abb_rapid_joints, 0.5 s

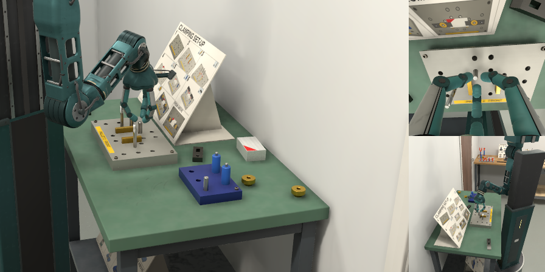R joints -95 -4 126 13 -83 162, 30 319 84, 0 2 -100, 43 -90 -2, 18, tips 0 -18 152, 15 9 152, -15 9 152. Torso joints 813. Base. Camera 1321 -997 787, -58 72 -38, 77 64 3
MoveAbsJ [-94.6,-4.1,126.1,13.2,-83.2,162.1], vmax, fine, tool0;
g_MoveTo 18.4;
Set_thumb [0.0,-17.8,152.2];
Set_index [15.1,8.7,152.3];
Set_middle [-15.0,8.7,152.2];
Set_torso [812.5];
Set_base [0.0,0.0,0.0];

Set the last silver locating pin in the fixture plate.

MoveAbsJ [-67.6,-18.2,139.1,28.5,-75.3,140.0], vmax, fine, tool0;
g_MoveTo 21.3;
Set_thumb [0.0,-19.4,152.7];
Set_index [16.3,9.3,152.9];
Set_middle [-16.6,9.4,152.0];
Set_base [-0.1,0.0,0.0];
